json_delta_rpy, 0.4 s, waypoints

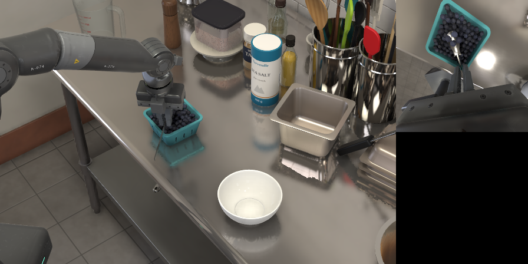R 409 452 99, 1 13 -99, 100 -4 1, 7. Camera 722 -722 1214, -14 71 -69, 99 15 -4

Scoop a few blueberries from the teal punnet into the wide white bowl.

{"arm": {"position": {"x": 0.1, "y": -6.2, "z": 27.7}, "grip": 0.00}}
